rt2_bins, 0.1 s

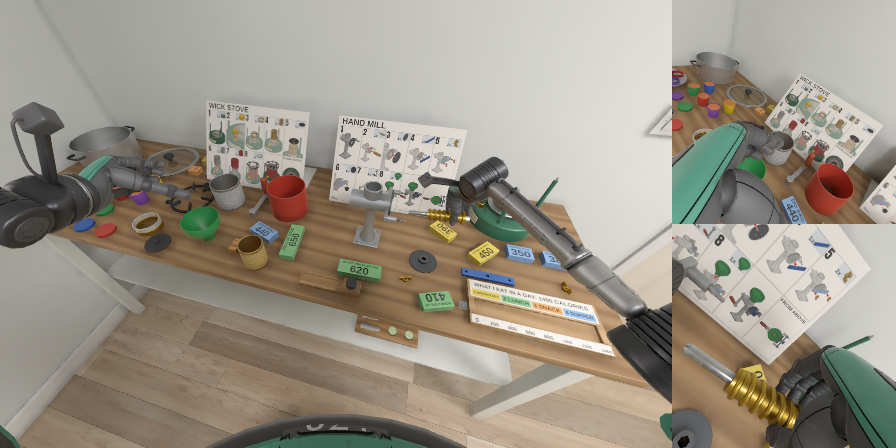R 585 -315 162, -4 -11 -99, 97 -25 -1, 28, tips 13 26 124, 22 68 126, 4 69 125, -12 69 121, -27 65 110. L 469 300 367, 58 -58 -57, -71 -70 -1, 96, tips 15 12 123, 21 -106 124, 4 -106 125, -13 -107 122, -28 -104 102. Base. Head 0 46. Camera 82 -2 649, 70 0 -72, 0 -100 0

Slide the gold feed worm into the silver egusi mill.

0 130 134 127 128 128 128 221 128 128 128 128 128 128 128 128 128 128 129 128 128 128 128 128 128 128 128 128 128 0 128 128 128 128 128 128 128 128 128 128 128 128 128 128 128 128 128 128 128 128
